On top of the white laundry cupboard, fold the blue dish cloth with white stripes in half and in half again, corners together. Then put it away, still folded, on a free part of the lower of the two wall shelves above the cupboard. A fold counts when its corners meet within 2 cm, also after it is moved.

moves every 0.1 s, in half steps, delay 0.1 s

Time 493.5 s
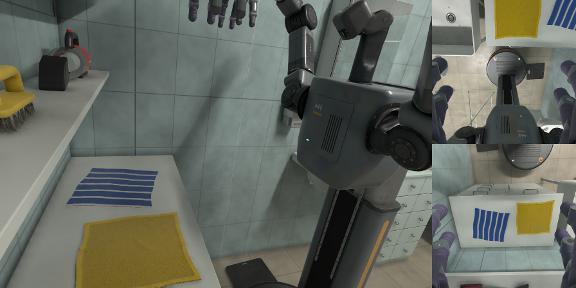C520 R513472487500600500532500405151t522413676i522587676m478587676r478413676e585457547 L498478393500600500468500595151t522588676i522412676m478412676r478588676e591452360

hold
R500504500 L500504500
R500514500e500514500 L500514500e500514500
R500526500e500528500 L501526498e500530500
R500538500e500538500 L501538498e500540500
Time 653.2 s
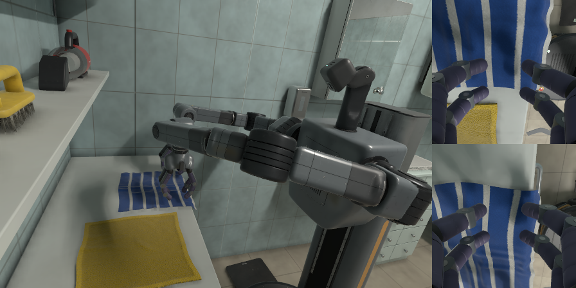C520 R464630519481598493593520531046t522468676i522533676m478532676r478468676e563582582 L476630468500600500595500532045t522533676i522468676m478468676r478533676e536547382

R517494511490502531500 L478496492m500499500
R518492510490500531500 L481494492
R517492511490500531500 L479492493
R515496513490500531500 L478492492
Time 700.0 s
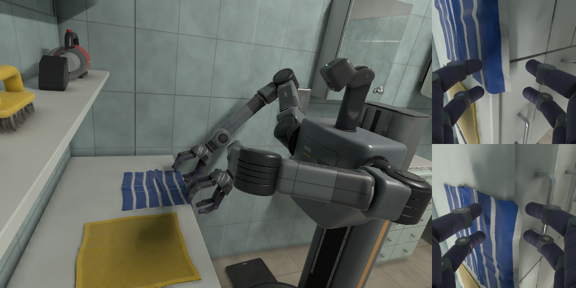C520 R473639527432570477566572522058t523462676i522539676m478539676r478462676e590523575 L495643475427564476561577520058t522538676i522461676m478461676r478539676e534561392

R489480494510500469500
R491480495510500469500
R491482495510500469500
R488488493510500469500
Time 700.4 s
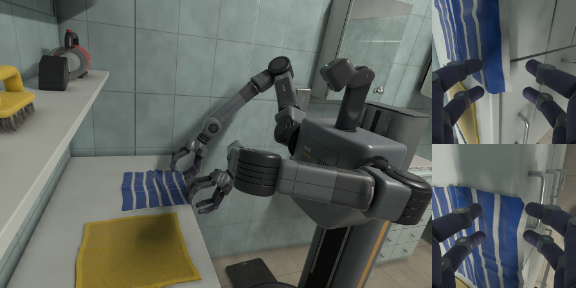C520 R471635525452586484582550527058t523462676i522539676m478539676r478462676e579510566 L495643474427564476561577520058t522538676i522461676m478461676r478539676e534561392

R484494492510500469500e443492484
R482496493510500469500e442504491
R484498497510500472500e442506488
R487506497508500475500
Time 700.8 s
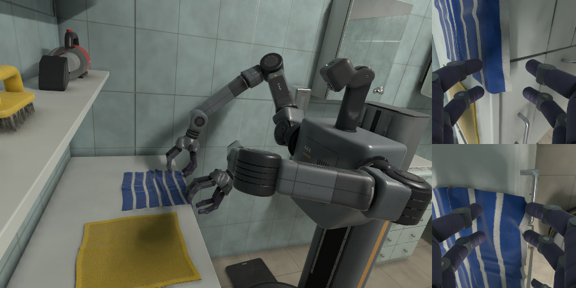C520 R469634524474596491591527530058t523462676i522539676m478539676r478462676e567507562 L495643474427564476561577520058t522538676i522461676m478461676r478539676e534561392

R491514495507500482500
R495522496504500493500
R500520500
R502510501
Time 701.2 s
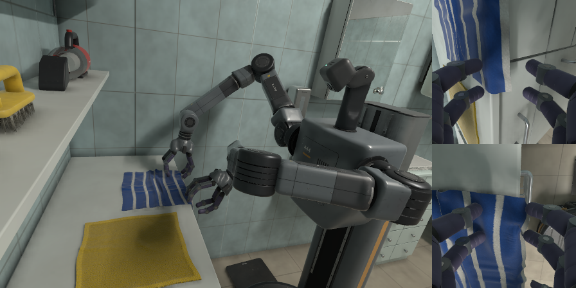C520 R467638524485599495594516531058t523462676i522539676m478539676r478462676e557509559 L495643474427564476561577520058t522538676i522461676m478461676r478539676e534561392

R502502501500500500500
hold
R500502500
Rr500499501
